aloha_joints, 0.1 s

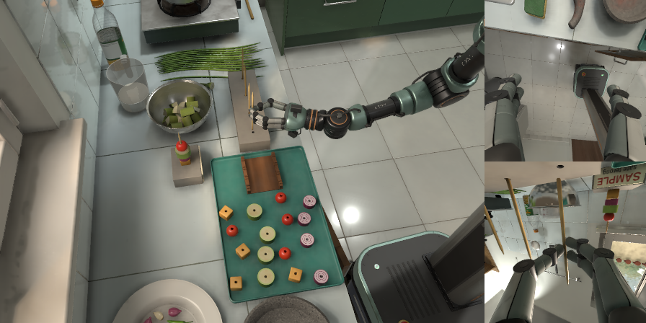R joints -11 19 96 -81 -29 11, 565 -445 143, 89 -45 0, 45 89 0, 1, tips 0 -10 146, 12 8 148, -12 8 147. L joints -21 136 122 -59 49 -61, 411 362 278, 0 0 -100, 0 -100 0, 126, tips 0 75 145, 12 -74 147, -12 -74 147. Torso joints 775. Base. Camera 768 300 1014, -12 -55 -82, -97 25 -3
[-0.366, 2.378, 2.127, -1.034, 0.850, -1.064, 1.00, 0.000, 0.075, 0.145, 0.012, -0.074, 0.147, -0.012, -0.074, 0.147, -0.188, 0.327, 1.675, -1.415, -0.510, 0.186, 0.01, 0.000, -0.010, 0.146, 0.012, 0.008, 0.148, -0.012, 0.008, 0.147, 0.775, 0.000, 0.000, 0.000]

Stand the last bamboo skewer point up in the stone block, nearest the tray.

[-0.366, 2.377, 2.127, -1.035, 0.851, -1.063, 1.00, 0.000, 0.075, 0.145, 0.012, -0.074, 0.147, -0.012, -0.074, 0.147, -0.192, 0.325, 1.681, -1.392, -0.509, 0.176, 0.00, 0.000, -0.003, 0.143, 0.012, 0.002, 0.146, -0.012, 0.003, 0.145, 0.775, 0.000, 0.000, 0.000]
